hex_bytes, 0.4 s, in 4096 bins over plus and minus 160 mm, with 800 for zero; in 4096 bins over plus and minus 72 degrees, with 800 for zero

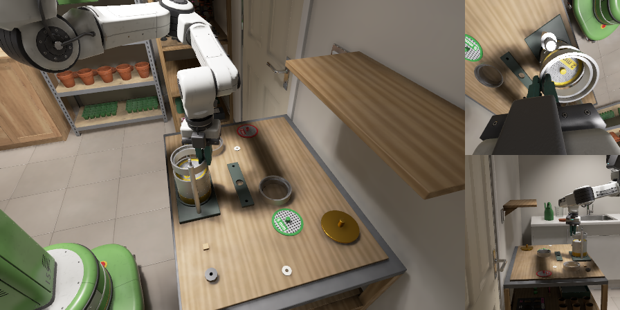R -87 483 515, 1 100 0, -100 1 10, 11. Base. Camera 658, -1 67 74, 100 2 0

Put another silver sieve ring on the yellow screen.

80B8118B47DD80B800FED800800800
